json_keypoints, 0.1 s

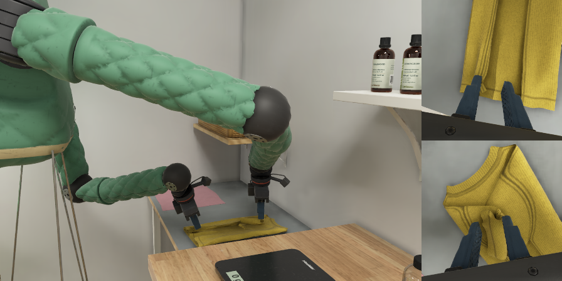R 789 25 855, 10 16 -98, -36 -92 -19, 30. L 544 18 856, 38 32 -87, -1 -94 -35, 28. Base. Camera 207 -1131 1360, 32 93 -18, 95 -32 0
{"right": {"points": [776.8, 5.3, 972.7, 797.5, 47.4, 859.5, 779.8, 2.0, 850.3]}, "left": {"points": [498.4, -19.9, 960.2, 543.5, -4.3, 847.5, 543.7, 41.0, 864.2]}, "base": [0.0, 0.0, 0.000]}

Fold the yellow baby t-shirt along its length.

{"right": {"points": [762.6, 20.5, 972.0, 788.3, 66.9, 858.8, 761.2, 3.7, 848.2]}, "left": {"points": [498.1, -20.2, 960.7, 543.2, -4.6, 848.0, 543.5, 40.6, 864.7]}, "base": [0.0, -0.1, 0.000]}
